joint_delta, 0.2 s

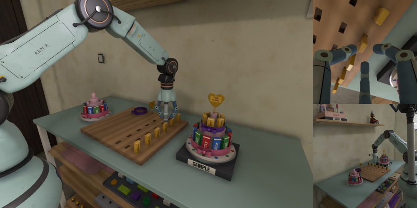R joints 20 43 80 2 53 72, 550 -206 956, 0 0 -100, -6 -100 0, 34, tips 0 -25 147, 22 12 147, -21 12 146. Torso joints 311. Base. Camera -73 -555 1286, 79 51 -34, 55 -84 0

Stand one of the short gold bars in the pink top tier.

R501513507501480493492t500505499i494497498m504497499
